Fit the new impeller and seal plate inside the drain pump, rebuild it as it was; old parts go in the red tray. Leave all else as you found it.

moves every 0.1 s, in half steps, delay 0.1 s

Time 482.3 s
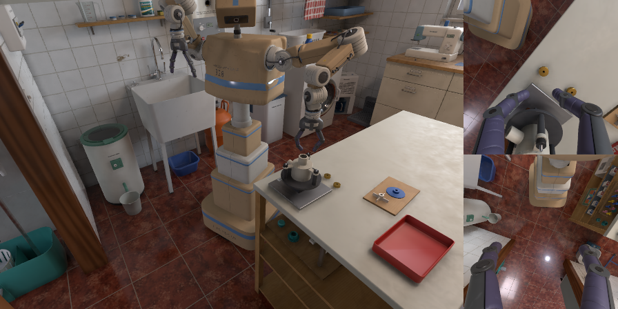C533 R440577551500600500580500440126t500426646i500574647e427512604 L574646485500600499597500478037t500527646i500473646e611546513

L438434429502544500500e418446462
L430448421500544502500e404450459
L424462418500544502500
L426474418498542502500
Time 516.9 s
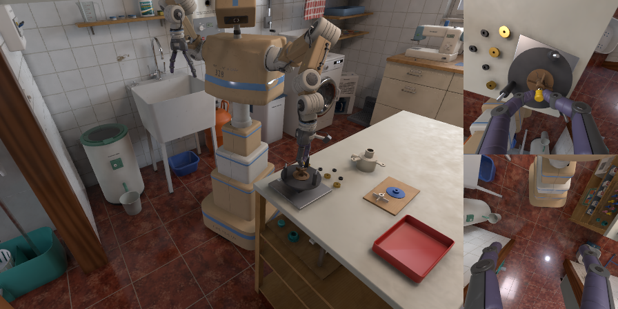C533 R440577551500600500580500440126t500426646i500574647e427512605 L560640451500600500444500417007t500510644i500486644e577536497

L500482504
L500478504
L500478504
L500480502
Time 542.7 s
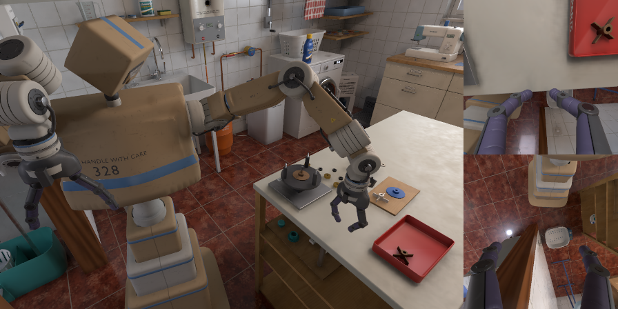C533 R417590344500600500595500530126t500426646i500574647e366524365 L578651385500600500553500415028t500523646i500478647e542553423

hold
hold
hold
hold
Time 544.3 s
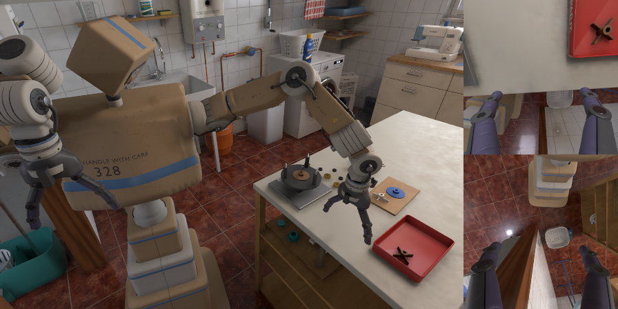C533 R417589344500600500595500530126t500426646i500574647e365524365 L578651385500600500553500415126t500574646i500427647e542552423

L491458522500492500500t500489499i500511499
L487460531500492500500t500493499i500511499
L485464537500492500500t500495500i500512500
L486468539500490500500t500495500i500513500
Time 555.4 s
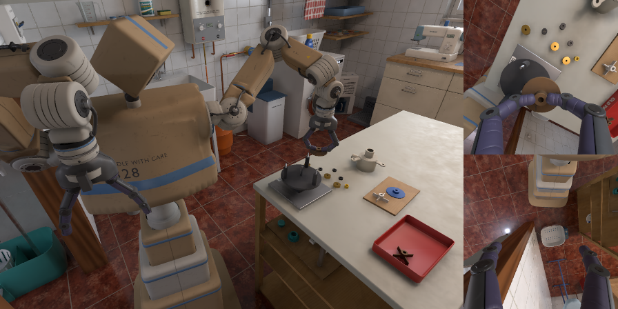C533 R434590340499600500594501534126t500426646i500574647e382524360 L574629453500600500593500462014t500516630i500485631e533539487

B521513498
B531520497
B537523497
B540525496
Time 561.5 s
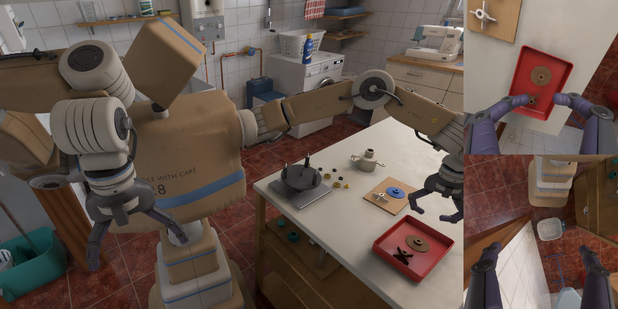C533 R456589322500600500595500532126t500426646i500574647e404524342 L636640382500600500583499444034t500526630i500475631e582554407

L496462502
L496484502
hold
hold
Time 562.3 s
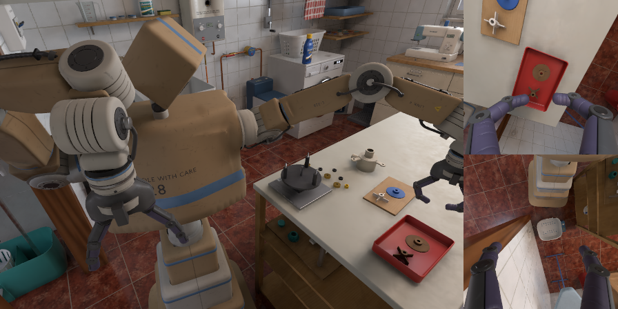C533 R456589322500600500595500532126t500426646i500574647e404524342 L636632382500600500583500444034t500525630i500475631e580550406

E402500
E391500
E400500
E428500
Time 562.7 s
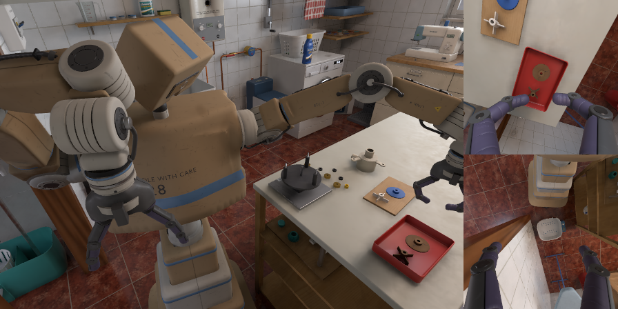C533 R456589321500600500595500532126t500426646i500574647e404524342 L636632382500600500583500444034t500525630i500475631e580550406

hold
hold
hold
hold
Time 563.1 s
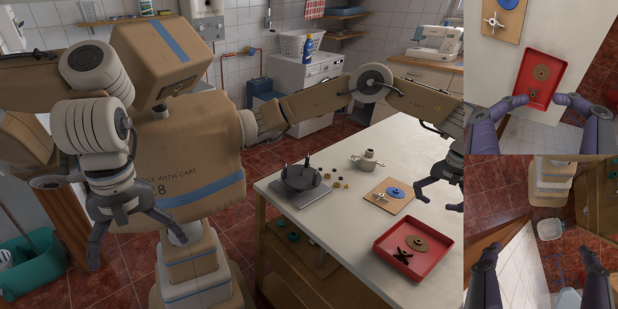C533 R456589322500600500595500532126t500426646i500574647e404524342 L636632382500600500583500444034t500525630i500475631e580550406

hold
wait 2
B497500497
B490498490
B480497480
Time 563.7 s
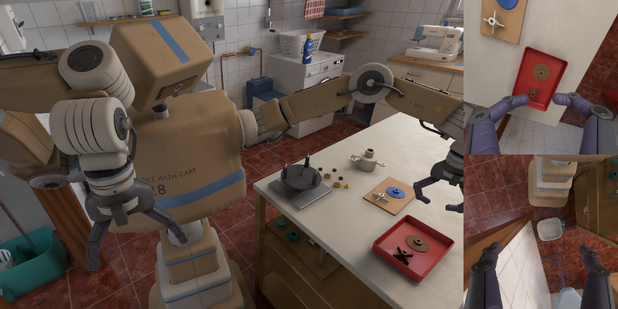C533 R455590322500600500595500531126t500426646i500574647e404524342 L636632381500600500583500444034t500525630i500475631e580550406

B470495470
B460494461
B451493452
B445493446
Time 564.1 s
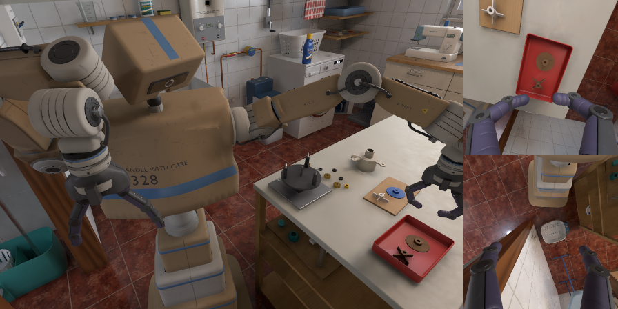C533 R440589335500600500598500522126t500426646i500574647e392524357 L625632376500600500577500436034t500525630i500475631e573550407

B439493441
B435492437
B432492433
B431492432
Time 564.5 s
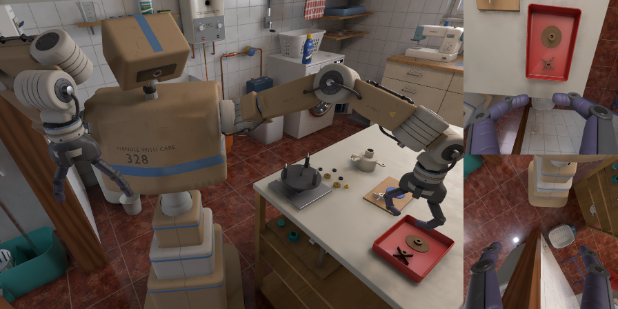C533 R417589362500600500600500504126t500426646i500574647e375524391 L606632369500600500564500423034t500525630i500475631e561550408

B432492434
B434492436
B440493441
B445493446
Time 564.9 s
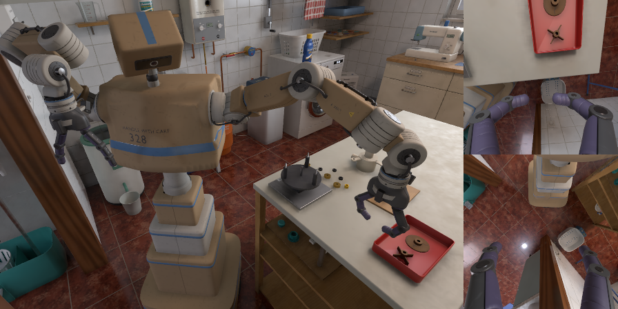C533 R399589392500600500599500487126t500426646i500574647e362524432 L587632366500600500550500413034t500525630i500475631e547550413

B454494454
B461495461
B470496470
B480497480
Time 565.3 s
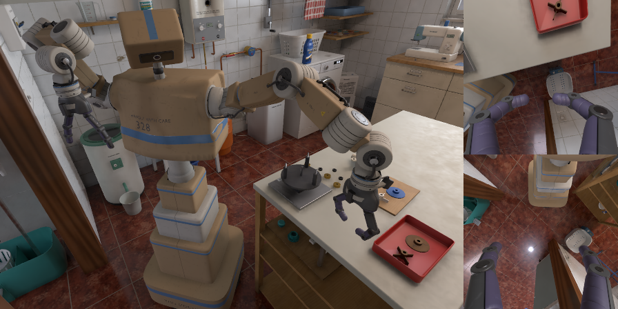C533 R388589420500600500596500472126t500426646i500574647e358524463 L570632366500600500536500407034t500525630i500475631e538551417

B490498491
B496500497
B494501496
B488503493
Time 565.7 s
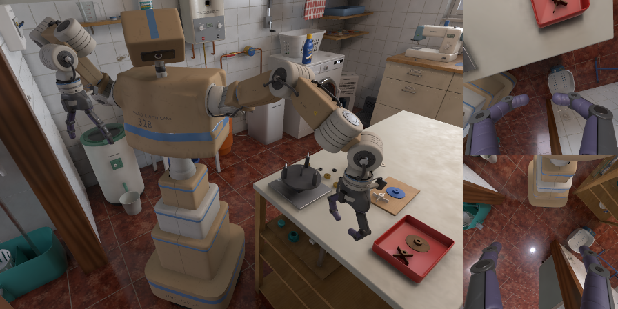C533 R386590425500600500595500469126t500426646i500574647e357524472 L566632366500600500533500406034t500525630i500475631e536551419

B482504489
B476505485
B470506482
B466507479
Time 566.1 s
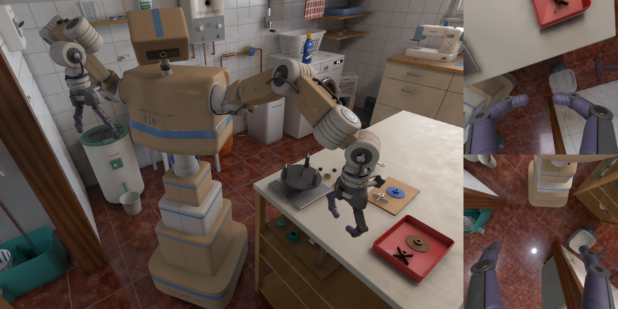C533 R388589433500600500594500466126t500426646i500574647e360524481 L566632368500600500530500405034t500525630i500475631e538550423

B460508475
B456509473
B451511470
B447512467
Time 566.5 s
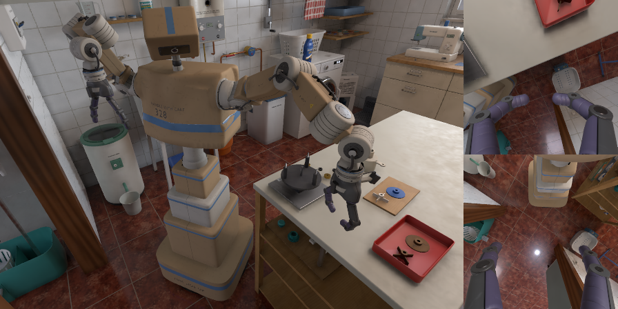C533 R392589454500600500591500459126t500426646i500574647e367524501 L565632374500600500522500403034t500525630i500475631e540550430

B443512465
B439513462
B436515460
B435515460
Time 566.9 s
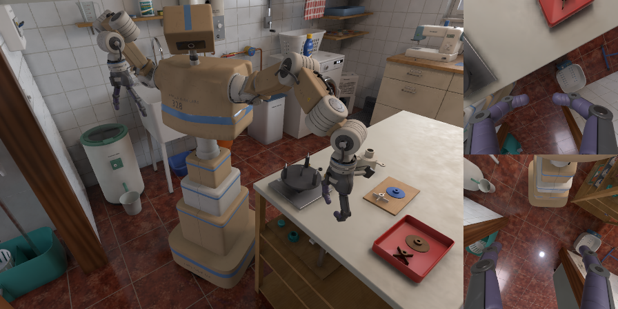C533 R401589480500600500586500449126t500426646i500574647e381524529 L564632383500600500512500401034t500525630i500475631e545550440

B431516457
B431516457
B428516455
B428516455
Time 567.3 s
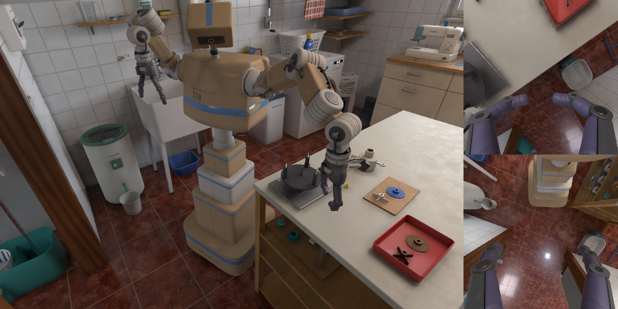C533 R413589506500600500580500440126t500426646i500574647e401524560 L564632391500600500501500400034t500525630i500475631e553550451

B425517454
B427517456
B427517455
B429516456
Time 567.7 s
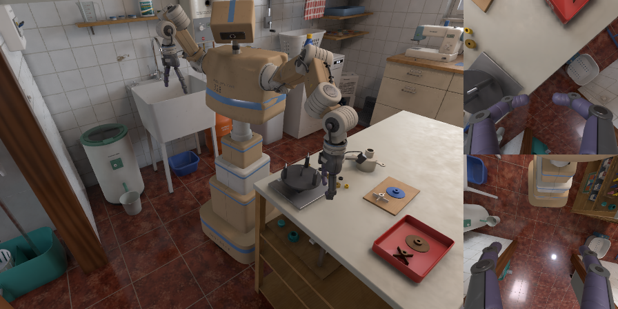C533 R435589540500600500570500428126t500426646i500574647e427524591 L566632403500600500485500401034t500525630i500475631e563550463

B429516456
B433515458
B435515459
B435515459
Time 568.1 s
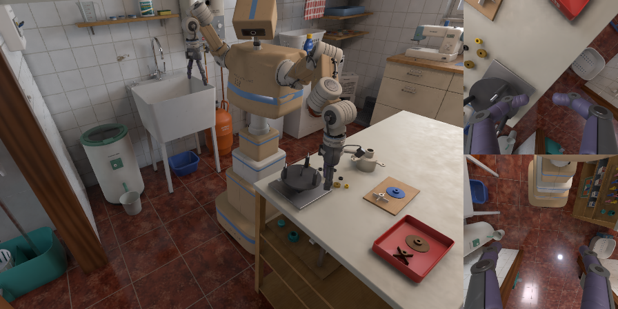C533 R456589565500600500560500420126t500426646i500574647e455524617 L569632412500600500473500404034t500525630i500475631e573550472

B438514462
B442513465
B446512466
B450511468
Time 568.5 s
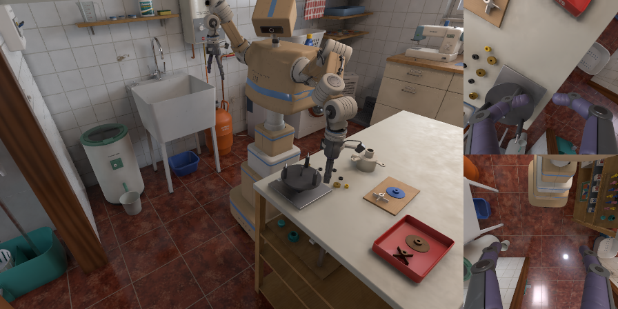C533 R477589584500600500550500414126t500426646i500574647e483524637 L572632420500600500462500407034t500525630i500475631e584550479

B455510472
B458509475
B464507478
B469506481
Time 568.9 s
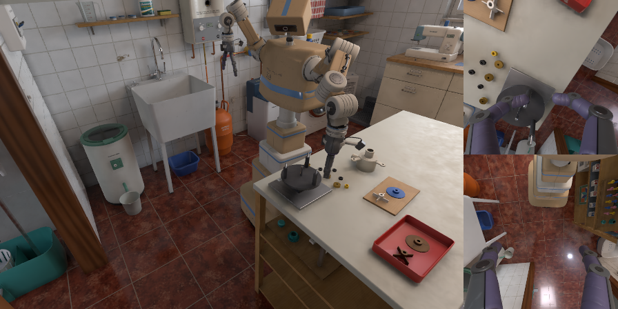C533 R494589597500600500543500410126t500426646i500574647e506524650 L575632426500600500455500411034t500525630i500475631e592550484

B474505484
B479504487
B486503491
B492502494
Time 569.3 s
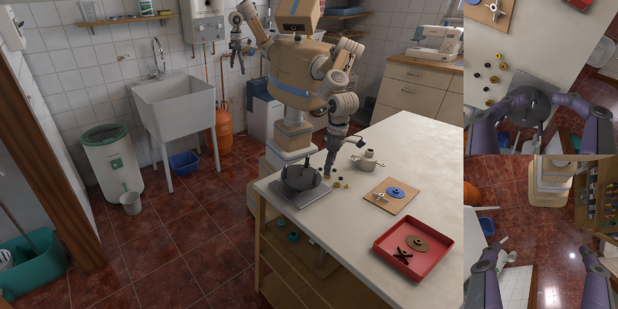C533 R504589604500600500539500408126t500426646i500574647e519524656 L577632429500600500451500413034t500525630i500475631e597550486

hold
hold
hold
hold
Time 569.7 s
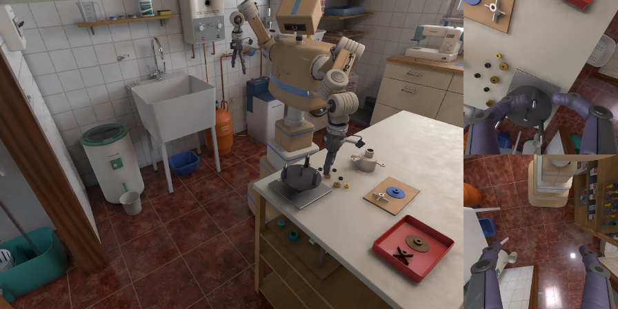C533 R505590604500600500538500408126t500426646i500574647e521524657 L577632429500600500450500413034t500525630i500475631e597550487

L508496505t500501500i500499500
L521502508500498500500
L542510511500494500500
L572520516500488500500
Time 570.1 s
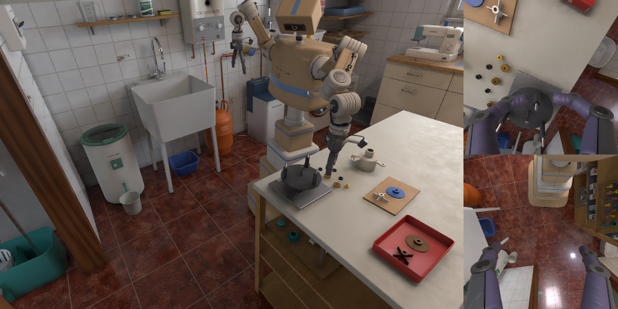C533 R505589604500600500538500408126t500426646i500574647e521524657 L580633429500600500451500413035t500526630i500474631e599550486

L598526521500484500500
L612530524500480500500
L612532524500478500500
L609532523500478500500
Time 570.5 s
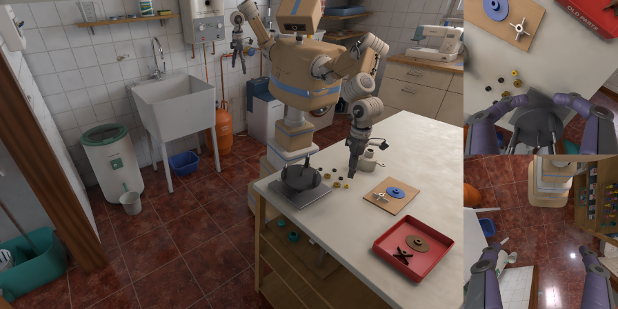C533 R505589604500600500538500408126t500426646i500574647e521524657 L600639433499600500462500407036t500526630i500474631e616549486

L610534525499476498500
L610532525501474497500
L613534525501474497500
L612534524499476498500
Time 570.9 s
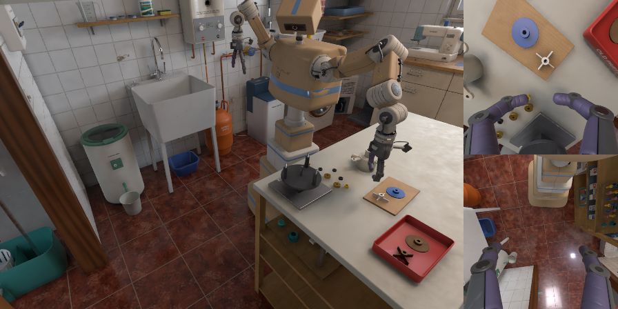C533 R505589604500600500538500408126t500426646i500574647e521524657 L621646437499600500477500403036t500526630i500474631e634552488

L609536523500478500500
L608540521500480500500
L597542519501482497500
L569538516501488497500
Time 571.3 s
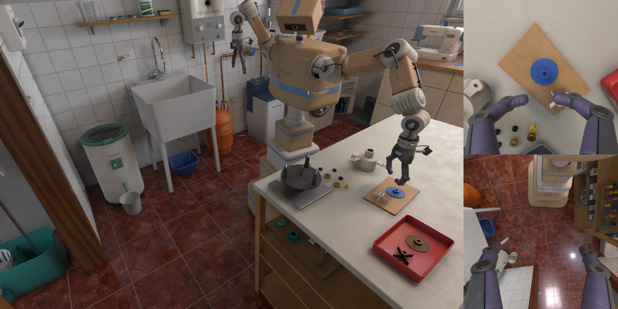C533 R505589604500600500538500408126t500426646i500574647e521524657 L644655441499600500494500400036t500526630i500474631e646556492

L542528511499492498500
L521514508
hold
hold
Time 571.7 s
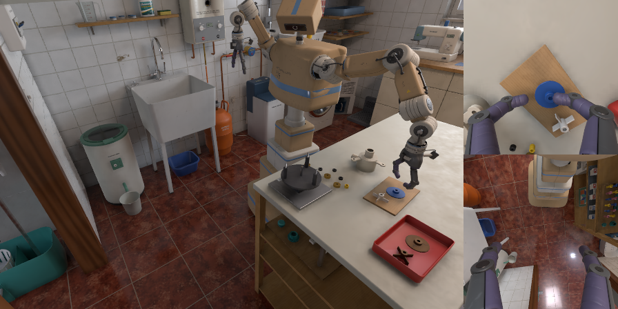C533 R505589604500600500538500408126t500426646i500574647e521524657 L655662443500600500501500400036t500526630i500474631e649560492

hold
L491496494
L482496483
L478498481
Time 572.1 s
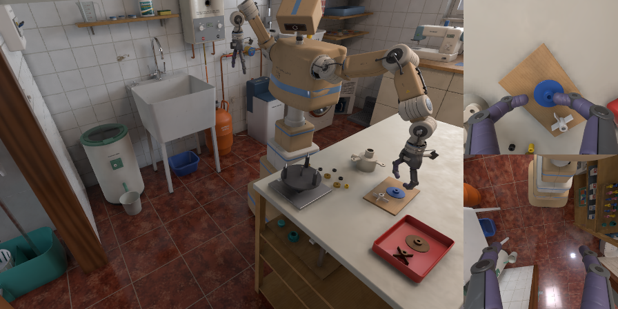C533 R505589604500600500538500408126t500426646i500574647e521524657 L653662442500600500501500400036t500526630i500474631e649560492

L482496483
L489496490
hold
hold
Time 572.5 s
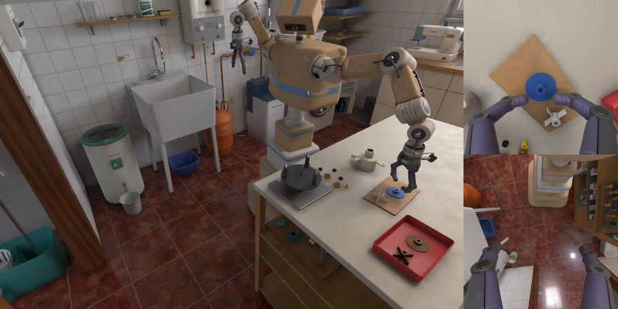C533 R505589604500600500538500408126t500426646i500574647e521524657 L650662438500600500501500400036t500526630i500474631e646562489

hold
L499512503t500498500i500503499
L499526503t500494498i500508497
L501530502t500497499i500504498
L501526502t500501501i500499501
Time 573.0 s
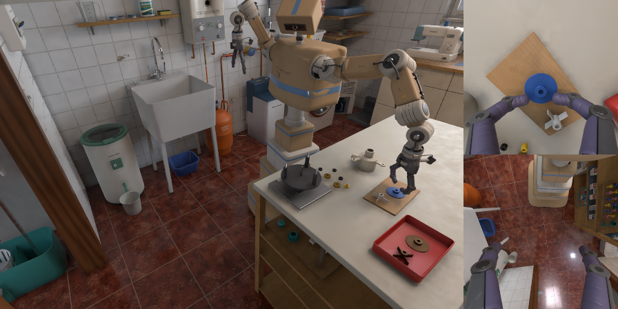C533 R505589604500600500538500408126t500426646i500574647e521524657 L650664438500600500501500400033t500525630i500475630e645564488

L500520504
L500512504t500502501
hold
L501500502
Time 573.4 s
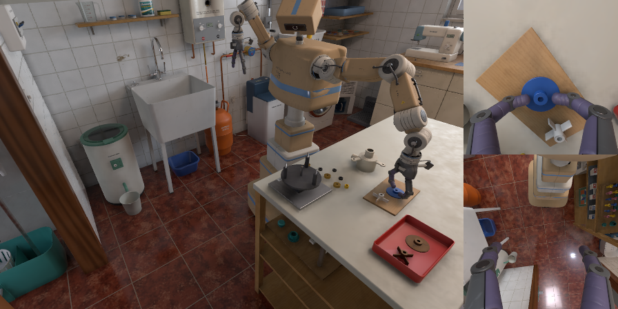C533 R505589604500600500538500408126t500426646i500574647e521524657 L650670438500600500501500400032t500525630i500476631e645567487

hold
hold
Lt500494500i500505500
hold
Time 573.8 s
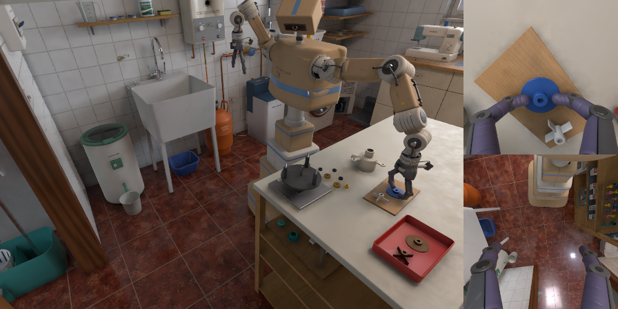C533 R505589604500600500538500408126t500426646i500574647e521524657 L650670438500600500501500400032t500525630i500476631e645568487

Li500505500
Lt500497500i500505500
Li500505500
Lt500498500i500505500
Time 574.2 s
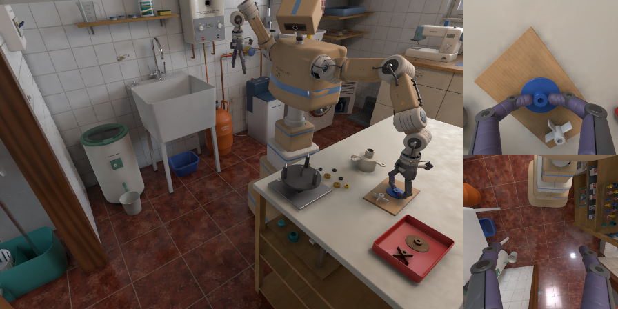C533 R505589604500600500538500408126t500426646i500574647e521524657 L650670438500600500501500400020t500519630i500482631e645568487

Lt500500499i500504498
L500494504t500495496i500510494
L500486504t500490493i500517489
L501474502t500489493i500517489
L501464502t500488494i500518490
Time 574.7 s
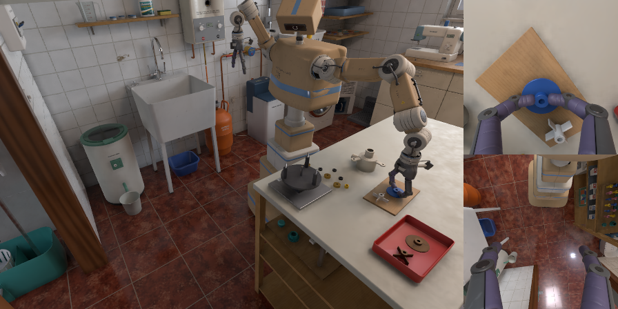C533 R505589604500600500538500408126t500426646i500574647e521524657 L650669438500600500501500400016t500518629i500485630e645567488

L500460504
L500472504t500488494i500519490
hold
L501496502
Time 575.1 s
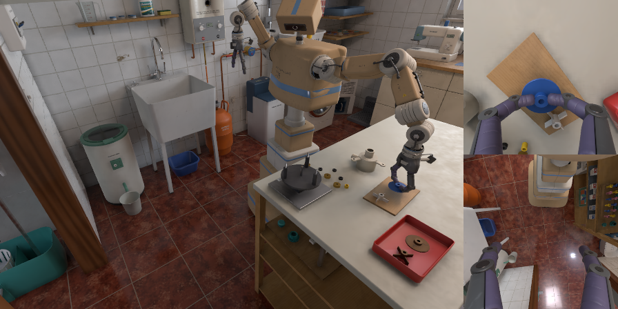C533 R505589604500600500538500408126t500426646i500574647e521524657 L650663438500600500501500400016t500517629i500485630e646563489

hold
L500492504
L496476505500504500500
L487456506500508500500
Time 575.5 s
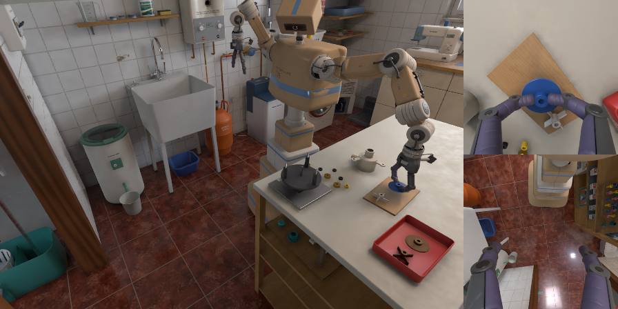C533 R505589604500600500538500408126t500426646i500574647e521524657 L650663438500600500501500400016t500518629i500485630e646562489

L461436510500514500500
L434426516500518500500
L413428520500524500500
L401438523501528502500
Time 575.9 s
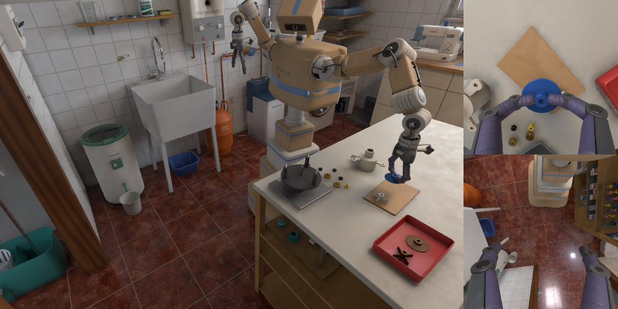C533 R505589604500600500538500408126t500426646i500574647e521524657 L642651440500600500491500400016t500518629i500485630e644553492

L393448522501530502500
L393454522501530502500
L393460522501532502500
L390462525501532502500
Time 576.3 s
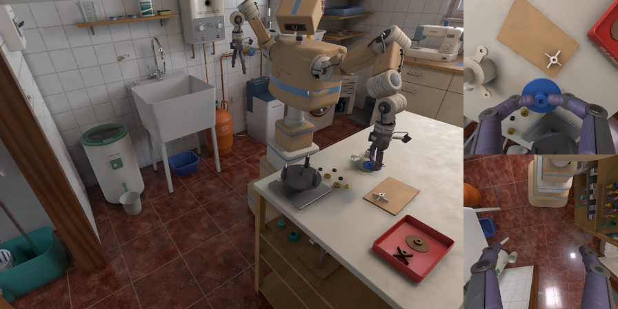C533 R505589604500600500538500408126t500426646i500574647e521524657 L620640444500600500470500405016t500518629i500485630e636545494

L390464525501532502500
L387466524501532502500
L387470524501530502500
L388472526501528502500
